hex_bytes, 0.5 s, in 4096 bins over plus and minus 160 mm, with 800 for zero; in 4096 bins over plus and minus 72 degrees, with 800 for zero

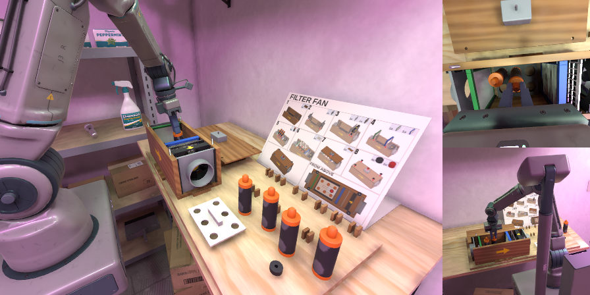R -179 260 728, 12 99 6, 49 -1 -87, 15. Base. Camera 416, -2 42 91, 100 4 0

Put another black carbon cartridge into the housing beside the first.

8AF8008B88007277FFFFF800800800
